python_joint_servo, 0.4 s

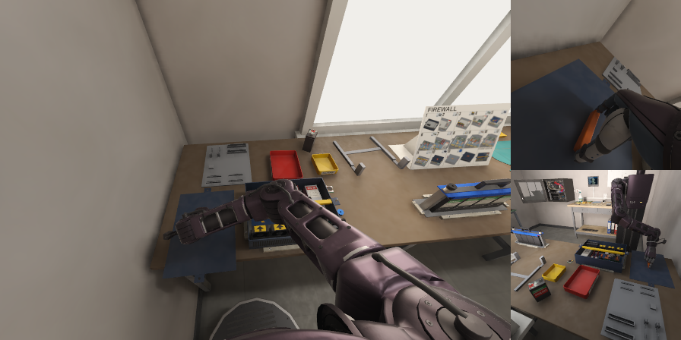R joints 62 -2 -108 79 25 -78 107, 461 116 22, 1 0 -100, 99 -12 1, 46, tips 12 -2 105, 13 76 107, 5 38 53, -8 36 47, -18 35 43. Torso joints 762. Base. Head -12 48. Camera 127 -18 662, 66 -14 -74, -21 -98 0
arm.servo_j([1.076, -0.029, -1.880, 1.384, 0.443, -1.369, 1.875])
arm.gripper.move(0.046)
arm.move_thumb(0.012, -0.002, 0.105)
arm.move_index(0.013, 0.076, 0.107)
arm.move_middle(0.005, 0.038, 0.053)
arm.move_ring(-0.008, 0.036, 0.047)
arm.move_little(-0.018, 0.035, 0.043)
torso.move(0.762)
base.move(0.000, 0.000, 0.000)
head.move(-0.211, 0.837)

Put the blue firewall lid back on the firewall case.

arm.servo_j([1.080, -0.026, -1.876, 1.392, 0.446, -1.374, 1.874])
arm.gripper.move(0.031)
arm.move_thumb(0.013, 0.022, 0.105)
arm.move_index(0.014, 0.063, 0.108)
arm.move_ring(-0.008, 0.035, 0.047)
